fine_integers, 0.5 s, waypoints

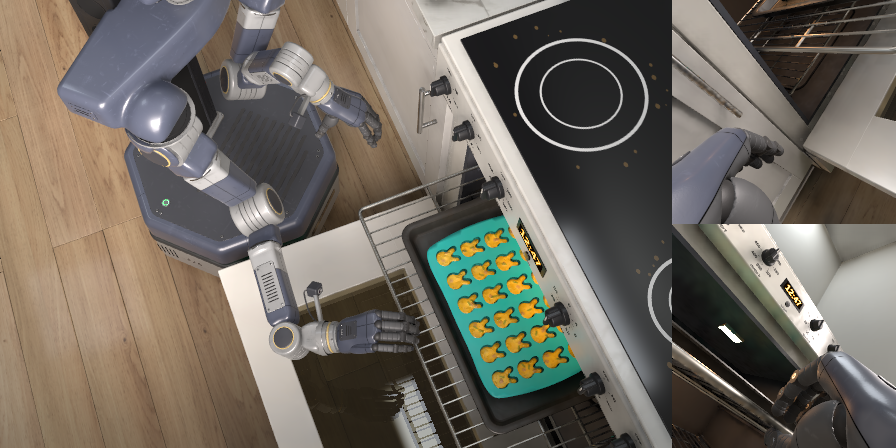R 613 -319 548, 86 37 -34, 31 13 94, 12, tips 16 31 124, 21 57 123, 4 58 124, -12 59 122, -28 61 109. L 326 23 514, -3 -9 -100, -96 -26 5, 96, tips 15 12 123, 21 -106 124, 4 -106 125, -13 -107 122, -28 -104 102. Camera 751 -756 2131, -21 33 -92, 91 41 -6
61326,-31902,54768,11833,17992,12665,1166,1600,3088,12375,2090,5685,12293,394,5823,12354,-1218,5903,12164,-2786,6085,10938,32552,2295,51436,24292,-18530,502,9600,1502,1196,12309,2111,-10563,12425,400,-10617,12531,-1257,-10691,12154,-2816,-10435,10223

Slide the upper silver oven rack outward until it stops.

55895,-34322,54768,12994,19716,10954,3451,1520,2056,12473,2094,7235,12518,390,7251,12552,-1219,7331,12165,-2752,7515,10943,32564,2327,51471,24292,-18524,514,9600,1501,1195,12310,2111,-10563,12425,400,-10616,12531,-1257,-10691,12154,-2816,-10435,10224
